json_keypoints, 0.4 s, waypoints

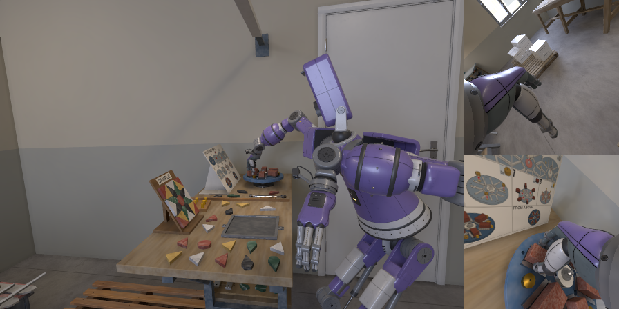R 304 -748 93, 0 0 -100, 17 -98 0, 27, tips 15 24 124, 24 67 125, 7 67 125, -10 43 56. L 415 423 158, 0 0 -100, -64 -77 0, 96, tips 15 12 123, 21 -106 124, 4 -106 125, -13 -107 122. Base. Camera 662 984 480, -13 -98 -15, -99 14 -5
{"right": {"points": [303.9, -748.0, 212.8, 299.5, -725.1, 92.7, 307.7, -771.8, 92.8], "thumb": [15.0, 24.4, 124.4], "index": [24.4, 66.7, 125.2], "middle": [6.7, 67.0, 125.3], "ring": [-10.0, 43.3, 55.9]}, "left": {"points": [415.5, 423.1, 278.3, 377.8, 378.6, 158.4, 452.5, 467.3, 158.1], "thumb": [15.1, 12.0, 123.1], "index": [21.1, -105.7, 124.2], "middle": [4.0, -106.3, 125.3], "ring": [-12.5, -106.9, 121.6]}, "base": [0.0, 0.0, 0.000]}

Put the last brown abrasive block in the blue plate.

{"right": {"points": [299.0, -749.5, 213.0, 296.0, -733.8, 93.0, 301.8, -766.2, 93.1], "thumb": [16.6, 47.3, 117.5], "index": [22.3, 55.0, 121.6], "middle": [6.0, 56.2, 121.4], "ring": [-10.0, 43.4, 55.9]}, "left": {"points": [415.3, 423.0, 278.6, 377.6, 378.5, 158.7, 452.3, 467.3, 158.4]}}
